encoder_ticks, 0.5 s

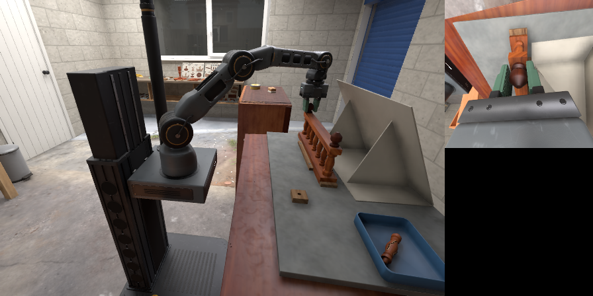R joints -25 42 53 0 85 111, 580 241 161, 0 0 -100, 100 8 0, 29. Torso joints 497. Base. Camera 316 -665 398, -11 89 -44, 99 13 0
1765,2522,2653,2048,3017,3306,29,497,0,0,2048

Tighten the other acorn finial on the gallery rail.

1765,2525,2649,2051,3015,3514,44,497,0,0,2048
